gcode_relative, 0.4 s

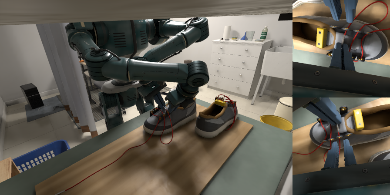R 436 3 130, -54 4 -84, -1 100 6, 12. L 369 -1 117, 19 38 -91, -5 -92 -39, 2. Base. Camera 832 -354 447, -77 46 -45, 53 85 -6

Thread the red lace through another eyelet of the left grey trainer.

T1 G91 G1 X-7.7 Y-2.7 Z6.2 A5.5 B-3.1 C-1.1 S20.4
T2 G91 G1 X-5.9 Y0.3 Z6.5 A-6.5 B-3.1 C0.8 S0.0
